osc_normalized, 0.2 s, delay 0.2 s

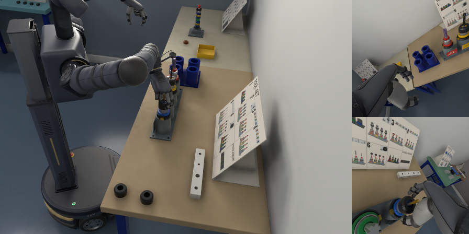R 415 -278 175, 0 1 -100, 23 -97 -1, 58, tips 14 10 124, 24 83 126, 6 83 125, -10 41 58, -22 40 53. L 420 300 302, 0 0 -100, -96 26 0, 46, tips 15 -16 124, 24 -77 125, 6 -78 125, -10 -40 66, -21 -39 59. Base. Camera 107 -1230 937, 28 71 -65, 95 -31 6

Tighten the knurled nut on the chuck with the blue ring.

[-0.002, 0.006, 0.000, 0.010, -0.006, 0.635, -0.19, 0.000, 0.000, 0.000, 0.000, 0.000, 0.000, 0.000, 0.000, 0.000, 0.000, 0.000, 0.000, 0.005, 0.000, 0.009, 0.000, 0.000, 0.000, 0.000, 0.000, 0.000, 0.03, 0.000, 0.000, 0.000, 0.000, 0.000, 0.000, 0.000, 0.000, 0.000, 0.000, 0.000, 0.000, 0.000, 0.000, 0.000, 0.000, 0.000, 0.000]
